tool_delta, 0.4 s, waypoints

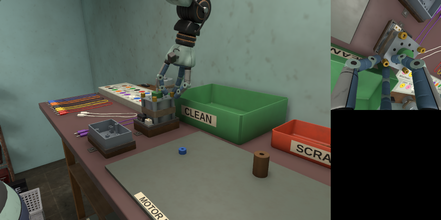R 15 178 718, -27 96 4, -60 -20 78, 26, tips 0 -21 146, 18 11 146, -18 10 146. Base. Camera 300, -1 31 95, 100 5 0

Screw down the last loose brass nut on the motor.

R500501500502500392492t500505500i497498500m504498500
